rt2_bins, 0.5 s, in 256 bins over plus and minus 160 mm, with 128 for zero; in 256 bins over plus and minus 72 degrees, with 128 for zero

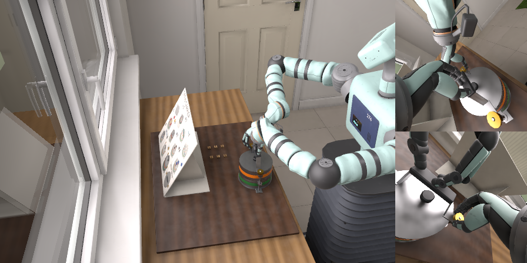R 455 -182 927, 0 0 -100, 98 -19 0, 15, tips 10 25 104, 21 49 104, 7 56 105. L 460 -91 978, 0 0 -100, 5 100 0, 15, tips 13 -25 104, 20 -52 105, 5 -53 105. Base. Camera 817 1013 1954, -8 -79 -61, -99 14 -4

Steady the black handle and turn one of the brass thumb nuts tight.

0 128 128 128 128 128 122 253 128 128 128 128 128 128 128 128 128 128 128 128 128 128 128 214 128 127 129 129 127 128 128 128 128 128 128 128
